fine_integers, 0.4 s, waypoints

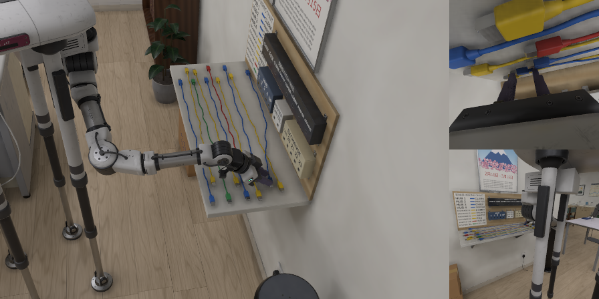R 623 -585 823, 71 -29 -65, 38 92 1, 34. Base. Camera -211 -1331 1988, 47 55 -69, 81 -58 8
62289,-58479,82346,4542,22358,-1923,3375,0,0,0

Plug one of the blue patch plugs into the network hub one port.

62387,-57587,85075,6203,22173,-2654,3375,3,-3,2
